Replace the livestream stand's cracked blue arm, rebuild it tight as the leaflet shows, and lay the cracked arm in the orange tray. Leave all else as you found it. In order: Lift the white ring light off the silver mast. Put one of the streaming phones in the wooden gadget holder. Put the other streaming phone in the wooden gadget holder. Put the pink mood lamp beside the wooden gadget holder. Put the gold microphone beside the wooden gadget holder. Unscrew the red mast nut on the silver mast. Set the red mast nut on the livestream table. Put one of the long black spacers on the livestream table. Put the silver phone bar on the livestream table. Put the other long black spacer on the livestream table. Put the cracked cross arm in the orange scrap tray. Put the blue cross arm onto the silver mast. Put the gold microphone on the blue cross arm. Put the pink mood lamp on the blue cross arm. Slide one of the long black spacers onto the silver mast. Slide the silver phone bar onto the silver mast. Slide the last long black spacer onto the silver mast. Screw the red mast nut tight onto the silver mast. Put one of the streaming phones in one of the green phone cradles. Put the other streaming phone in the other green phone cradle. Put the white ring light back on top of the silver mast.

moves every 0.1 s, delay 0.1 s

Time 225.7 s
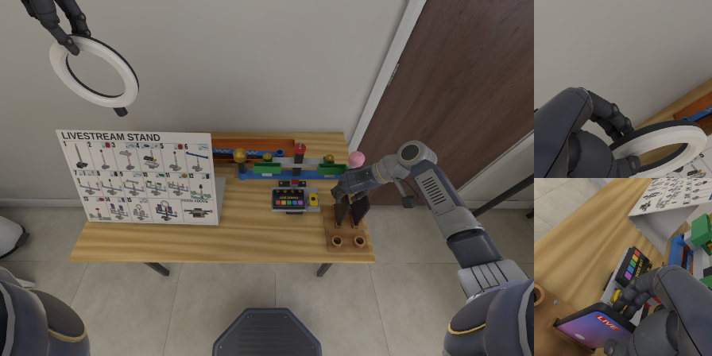C555 R562665345500599510400500500028t515525625i524568625m507567626r490540566l478539560e598612268 L408557367500600500502500400016t516470625i524440626m507438625r490457556l478458551e383551283 E500555

Rt500506500i500495500m500494500
Rt500506500i500495500m500494500
Rt500506500i500495500m500494500
Rt500506500i500494500m500494500
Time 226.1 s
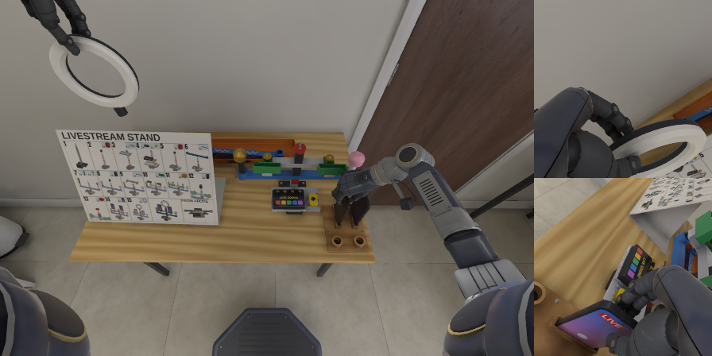C555 R562666345500599510400500500014t515532625i524562626m507560626r490540566l478539560e598612268 L408557367500600500502500400016t516470625i524439626m507438625r490457556l478458551e383551283 E500555

Rt500506500i500494500m500494500
Rt500501499i500494500m500499499
Rt500503499i500497500m500497499
Rt502526490i498490495m499488493r500500498l500500499
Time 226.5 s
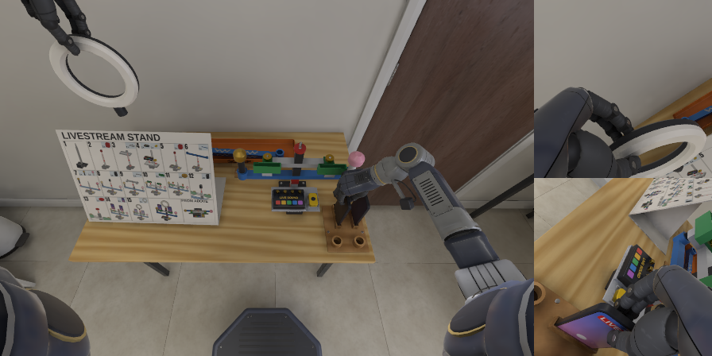C555 R562666345500599511400500500007t515534626i524556626m507556627r490540566l478539560e598612268 L408557367500600500502500400016t516470625i524439626m507438625r490457556l478458551e383551283 E500555

Rt506545476i495481490m498479488r500500497l501500497
Rt509555461i494474485m497472481r500500497
Rt509553462r500500497l501501497
R500497498r500500497l501501497
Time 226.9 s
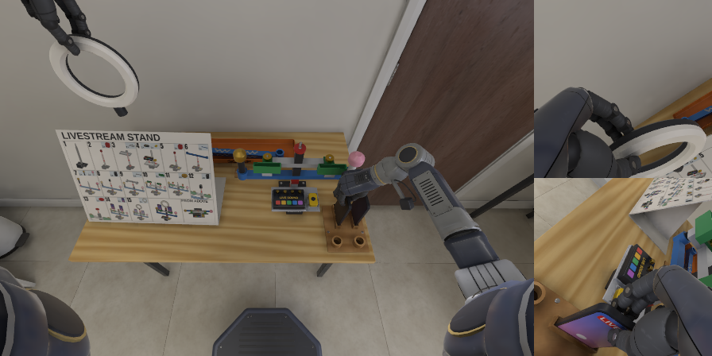C555 R562666345500599511400500500003t515536625i527554625m506555626r490540563l479539557e598612268 L408557367500600500502500400016t516470625i524439626m507438625r490457556l478458551e383551283 E500555

R501487498r500500497
R501476499i494473485r500500497l500500498e508493502
R499464497500502500500e511491501
R497454492500503500500r500501497l500500498e511491498
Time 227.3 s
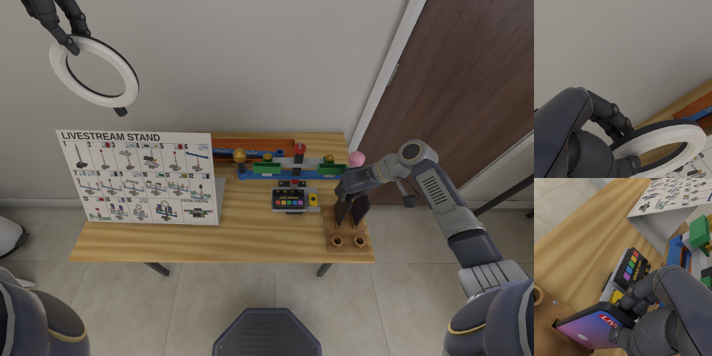C555 R562661345500599511400500500002t515537624i523555625m506555626r490540560l479540554e599611268 L408556367500600500502500400016t516470625i524439626m507438625r490457556l478458551e383551283 E500555

R494450485500505501500e509494493
R491450481500507501500e508495490
R489451478500508500500r499501499l500501499e508495491
R489450478500508500500e508494494
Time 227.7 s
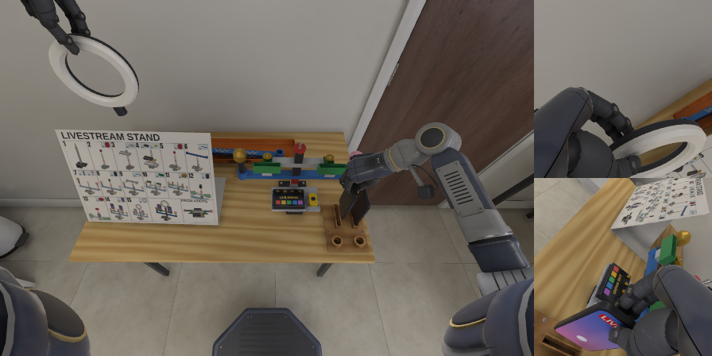C555 R559640339500599511400499507002t515537624i524555625m506555626r490541557l479540552e603608264 L408556367500600500502500400016t516470625i524439626m507438625r490457556l478458551e383551283 E500555

R489450478500508500500e509492498
R488450478500508501500r500502499l500501499e509488502
R487451479500509501500e510486506
R486452480499511500500e510484510
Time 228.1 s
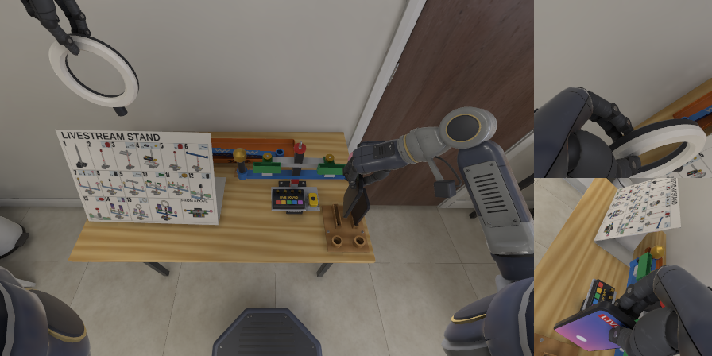C555 R554619330502599512402499519002t515537624i524555625m506555626r490542556l478541551e607605262 L408556367500600500502500400016t516470625i524439626m507438625r490457556l478458551e383551283 E500555

R481460485499514500500e508485514
R476470491500517501500e504485517
R474479496500518501500e501487520
R475486500500519501500e499487523
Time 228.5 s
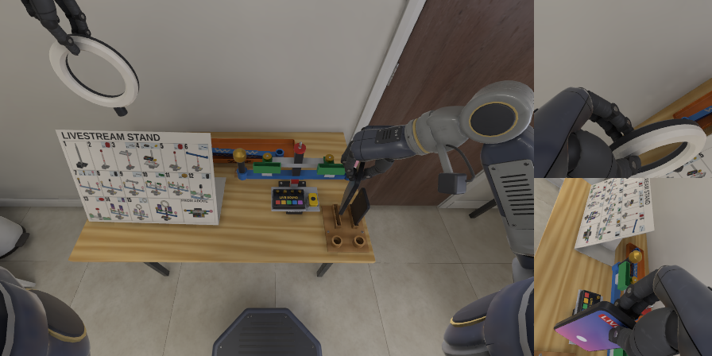C555 R546601324504599511408499539002t515537624i524555625m506555626r490543556l478542551e611598268 L408556367500600500502500400016t516470625i524439626m507438625r490457556l478458551e383551283 E500555

R475491503501519501500
R475495504501518501500
R474497505500519501500
R474498506500519500500
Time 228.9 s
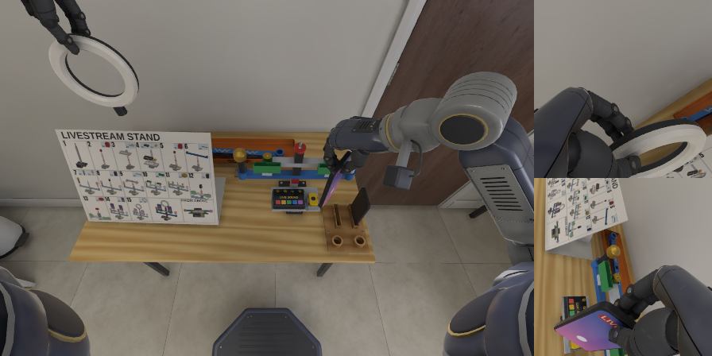C555 R535597325506599510422498563002t515537624i524555625m506555626r490543556l478542551e609592278 L408556367500600500502500400016t516470625i524439626m507438625r490457556l478458551e383551283 E500555

R475498507501519500500
R475499508501519501500
R475499510501519501500
R475499513501518500500
